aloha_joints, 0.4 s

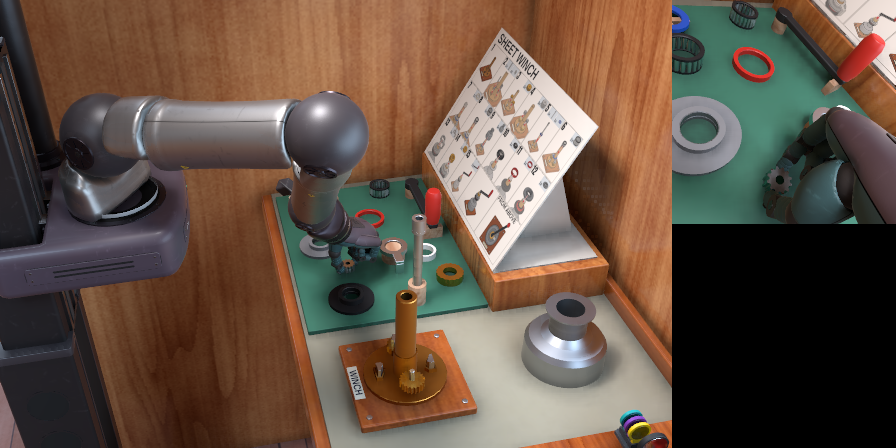R joints 35 79 41 120 8 -30 -65, 425 137 25, -8 14 -99, 86 50 0, 10, tips 15 29 124, 15 64 125, 7 44 68, -10 40 60, -21 40 55. Torso joints 801. Base. Camera 206 -1041 954, 14 81 -57, 98 -19 -3
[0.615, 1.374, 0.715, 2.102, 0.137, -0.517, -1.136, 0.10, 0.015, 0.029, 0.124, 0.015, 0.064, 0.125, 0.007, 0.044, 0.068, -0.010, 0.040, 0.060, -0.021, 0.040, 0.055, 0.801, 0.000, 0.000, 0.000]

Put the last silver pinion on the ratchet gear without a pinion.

[0.637, 1.329, 0.726, 2.139, 0.151, -0.506, -1.136, 0.00, 0.016, 0.039, 0.121, 0.016, 0.055, 0.123, 0.007, 0.044, 0.063, -0.010, 0.041, 0.057, -0.021, 0.041, 0.051, 0.801, 0.000, 0.000, 0.000]
